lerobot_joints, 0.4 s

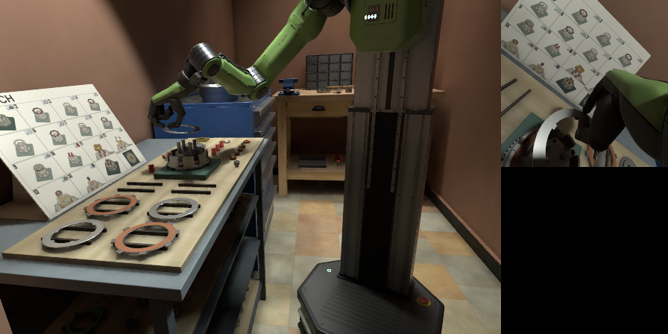R joints 9 42 106 -96 62, 472 -479 958, 1 -16 -99, 46 -88 14, 1, tips 18 34 107, 19 55 109, 7 44 69, -10 41 61. Torso joints 762. Base. Camera 1059 222 1121, -78 -55 -31, -56 83 -5
{"j1.pos": 8.6, "j2.pos": 41.6, "j3.pos": 105.8, "j4.pos": -95.9, "j5.pos": 61.9, "grip.pos": 1, "thumb_x.pos": 17.7, "thumb_y.pos": 33.7, "thumb_z.pos": 106.9, "index_x.pos": 18.5, "index_y.pos": 55.5, "index_z.pos": 108.6, "middle_x.pos": 6.7, "middle_y.pos": 43.7, "middle_z.pos": 68.9, "ring_x.pos": -10.0, "ring_y.pos": 41.2, "ring_z.pos": 61.2, "t1.pos": 762.1, "forward.pos": 0.0, "left.pos": 0.0, "turn_left.pos": 0.0}

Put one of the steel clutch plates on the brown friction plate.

{"j1.pos": 5.2, "j2.pos": 40.6, "j3.pos": 106.8, "j4.pos": -90.1, "j5.pos": 58.5, "grip.pos": 0, "thumb_x.pos": 18.4, "thumb_y.pos": 37.8, "thumb_z.pos": 104.6, "index_x.pos": 18.9, "index_y.pos": 51.8, "index_z.pos": 106.9, "middle_x.pos": 6.6, "middle_y.pos": 43.7, "middle_z.pos": 68.6, "ring_x.pos": -10.0, "ring_y.pos": 41.3, "ring_z.pos": 60.2, "t1.pos": 762.2, "forward.pos": 0.0, "left.pos": 0.0, "turn_left.pos": 0.0}
